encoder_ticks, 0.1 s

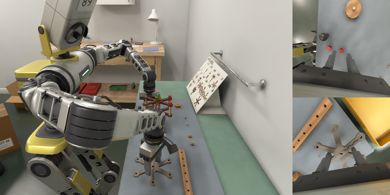R joints 104 45 -125 114 -91 63 -83, 390 -194 844, 0 0 -100, -51 -86 0, 62. L joints 94 63 -117 117 80 -68 -34, 365 272 820, 0 0 -100, 100 0 0, 33. Torso joints 387. Base. Camera 383 -717 1386, -3 90 -44, 100 3 0
3232,2558,624,3345,1014,2767,1102,62,3112,2767,714,3384,2958,1272,1660,33,387,0,0,2048

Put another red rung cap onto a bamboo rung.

3232,2558,624,3346,1014,2767,1102,58,3094,2761,710,3375,2941,1290,1664,33,387,0,0,2048
